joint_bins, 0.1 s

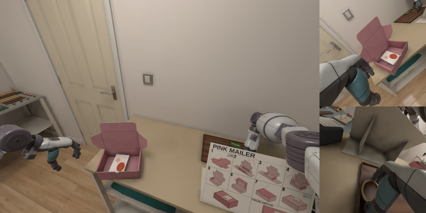R joints 80 45 -94 21 119 -101 -156, 626 -656 825, 0 1 -100, -63 78 0, 73, tips 21 11 153, 30 105 154, 6 103 154. L joints 44 70 -36 110 76 -61 -5, 609 385 986, -8 4 -100, -82 57 9, 62, tips 21 -17 154, 30 -99 155, 6 -99 155. Torso joints 541. Base. Camera 152 -11 1542, 85 -11 -52, -13 -99 0

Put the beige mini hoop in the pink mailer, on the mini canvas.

129 130 128 131 128 128 130 124 128 128 128 128 128 128 128 128 128 128 128 128 128 128 128 128 135 128 128 128 128 128 128 128 128 128 128 128 128 128
